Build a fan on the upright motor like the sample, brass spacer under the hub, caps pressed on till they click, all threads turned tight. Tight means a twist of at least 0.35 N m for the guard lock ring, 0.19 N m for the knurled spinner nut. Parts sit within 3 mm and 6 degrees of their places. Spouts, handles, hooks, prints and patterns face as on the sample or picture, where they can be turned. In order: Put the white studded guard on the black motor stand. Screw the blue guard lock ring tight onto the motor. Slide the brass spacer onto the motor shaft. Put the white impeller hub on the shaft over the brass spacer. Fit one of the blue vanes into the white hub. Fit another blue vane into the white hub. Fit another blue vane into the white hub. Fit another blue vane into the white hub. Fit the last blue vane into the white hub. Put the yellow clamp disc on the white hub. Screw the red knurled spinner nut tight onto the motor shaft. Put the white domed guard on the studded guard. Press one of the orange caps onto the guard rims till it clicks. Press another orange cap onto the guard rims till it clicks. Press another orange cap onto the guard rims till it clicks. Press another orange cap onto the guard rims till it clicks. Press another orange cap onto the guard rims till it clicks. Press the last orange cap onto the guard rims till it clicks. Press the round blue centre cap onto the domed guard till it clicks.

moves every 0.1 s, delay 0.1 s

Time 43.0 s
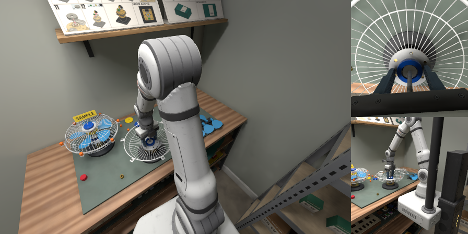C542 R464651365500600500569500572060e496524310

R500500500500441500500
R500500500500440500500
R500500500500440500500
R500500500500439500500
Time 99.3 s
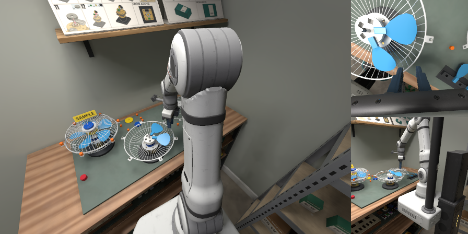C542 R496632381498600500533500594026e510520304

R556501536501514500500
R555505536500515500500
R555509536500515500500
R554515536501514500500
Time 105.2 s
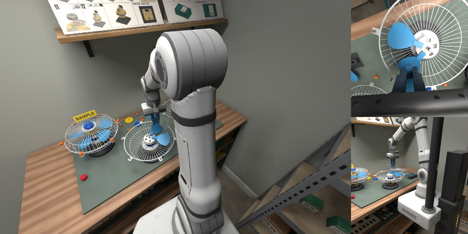C542 R471626376500600500410500457013e505520304

R467507482500470501500
R479511489500481501500
R491515495500491500500
R497511499
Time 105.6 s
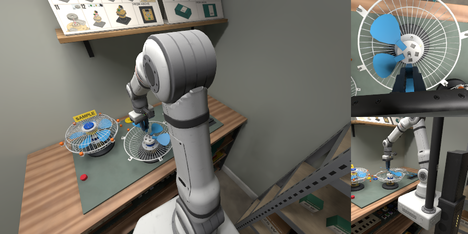C542 R459630370500600500432500427013e500521303

hold
hold
R501499500
hold
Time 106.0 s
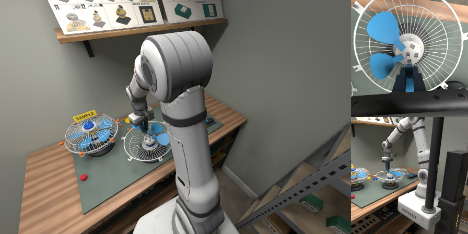C542 R459632370500600500433500426013e499521304

hold
R501507499500499500500
R501514499
R500516500500499500500
R500514500
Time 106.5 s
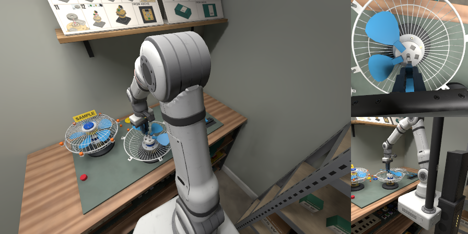C542 R459635370500600500433500426013e499522305

R500512500
R500510500
R500506500
hold
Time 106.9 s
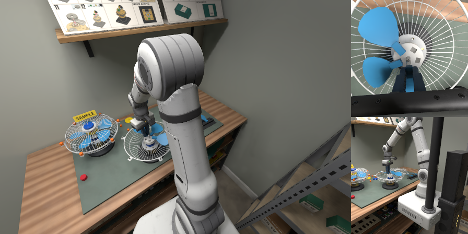C542 R459641370500600500434500425013e497523308

hold
R500500500500500500510
R500500500500500500508
hold
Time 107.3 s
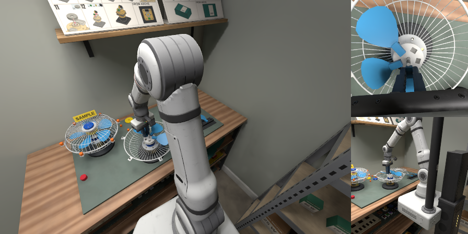C542 R459641370500600500434500425014e497523308

hold
hold
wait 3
R500491500
R501481501500500500505
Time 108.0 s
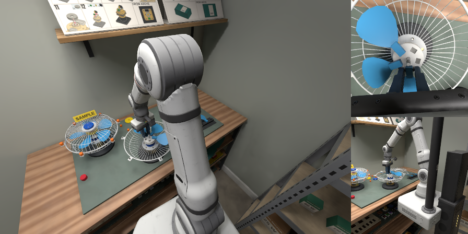C542 R459641370500600500434500425021e497523308

R507471503
R515467508500501500500
R532477518499503500500
R549491528499505499500
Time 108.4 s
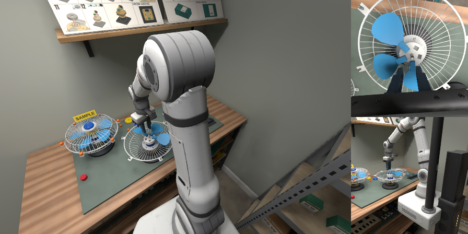C542 R462630371500600500433500426026e501521303

R558499533499506499500
R558500534499506499500
R558500533499505499500
R558501533500505498500
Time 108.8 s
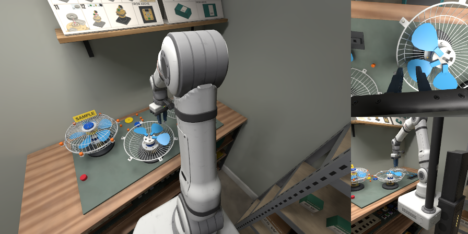C542 R485628384500600498427499431026e507521308

R558501533500505498500
R558503532500505499500
R556512532499505499500
R554523531499505499500
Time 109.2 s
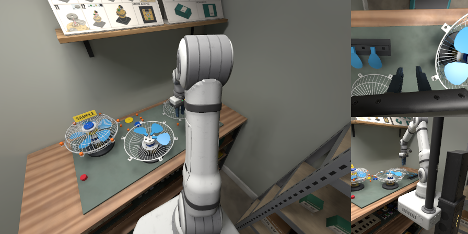C542 R510628398501600497423499437026e514525318

R549534528500505498500
R543541525500504498500
R535543520500503499500
R528541516500503499500
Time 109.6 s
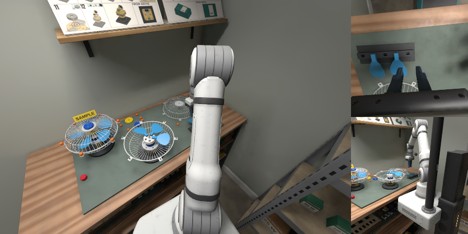C542 R531641410502600496418499442026e522534333

R517533509
R506523503
R501512500
hold
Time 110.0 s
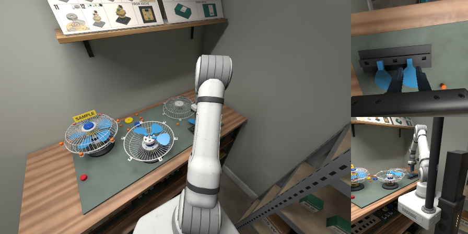C542 R539655414503600495417500445026e526541343

hold
hold
R499508499
R500516499
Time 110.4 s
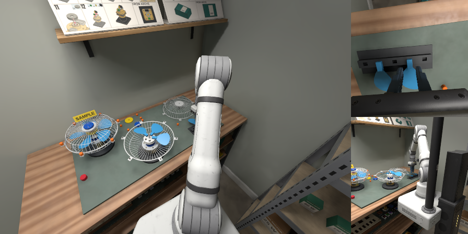C542 R539656414503600496417500445026e526542343

R500521499
R501520499
R501517499
R500512499
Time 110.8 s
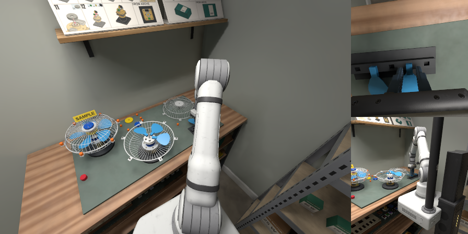C542 R539665414503600495417500445026e527545346

R500506500
hold
R500500500
R500500499500500500474
hold
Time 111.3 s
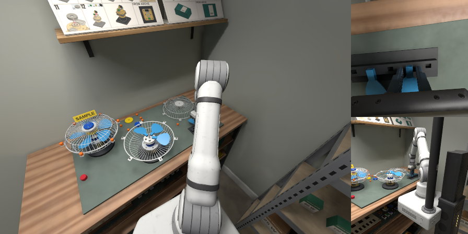C542 R539668414503600496417500445026e527546348

hold
hold
hold
hold
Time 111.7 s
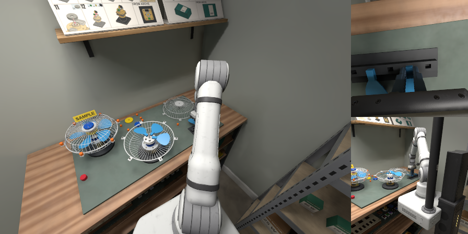C542 R539668414503600496417500445014e527546348

hold
hold
R500491500
R498480499
R491467494501495500500
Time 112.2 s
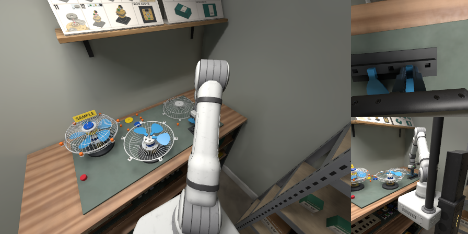C542 R539665413503600496417500445013e527546347

R481458488501490501500
R469453480500484501500
R461453474500479500500
R457453472500476500500
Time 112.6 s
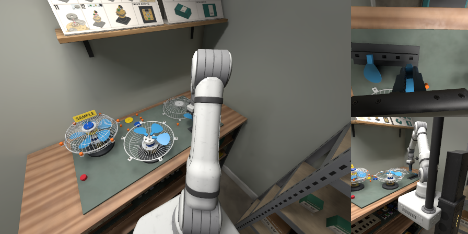C542 R529647407503600497428500431013e522536336

R456452471500476501500
R456453472500476501500
R456454471500476501500
R452462469499474501500
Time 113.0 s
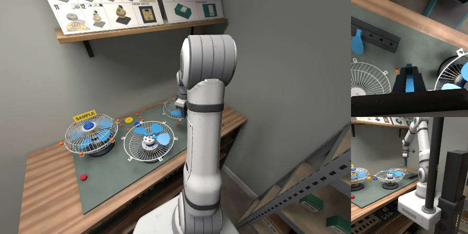C542 R510627395503600499457501410013e514524317

R447473466499471502500
R444491464499469502500
R442506463500469502500
R442515463500469501500
